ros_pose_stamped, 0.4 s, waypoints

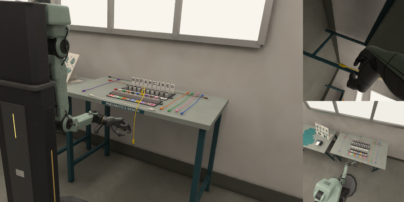R 475 -220 680, -34 -88 -33, 93 -38 4, 15, tips 22 33 129, 23 80 130, 8 53 90, -13 48 80. Base. Camera -875 -831 1400, 90 30 -31, 34 -94 7
pose: {position: {x: 0.4754, y: -0.2203, z: 0.6802}, orientation: {x: 0.684, y: 0.445, z: -0.469, w: 0.337}}
gripper: {position: 0.0146}
thumb: {thumb_x: 0.0221, thumb_y: 0.0326, thumb_z: 0.1289}
index: {index_x: 0.0233, index_y: 0.0800, index_z: 0.1303}
middle: {middle_x: 0.0083, middle_y: 0.0527, middle_z: 0.0898}
ring: {ring_x: -0.0135, ring_y: 0.0484, ring_z: 0.0796}
base: {forward: 0.0000, left: 0.0000, turn_left: 0.000}

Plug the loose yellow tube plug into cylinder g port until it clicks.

pose: {position: {x: 0.4993, y: -0.2272, z: 0.6732}, orientation: {x: 0.698, y: 0.447, z: -0.454, w: 0.328}}
gripper: {position: 0.0148}
thumb: {thumb_x: 0.0221, thumb_y: 0.0324, thumb_z: 0.1289}
index: {index_x: 0.0233, index_y: 0.0799, index_z: 0.1310}
middle: {middle_x: 0.0083, middle_y: 0.0527, middle_z: 0.0899}
ring: {ring_x: -0.0135, ring_y: 0.0483, ring_z: 0.0788}
base: {forward: 0.0002, left: 0.0000, turn_left: 0.000}
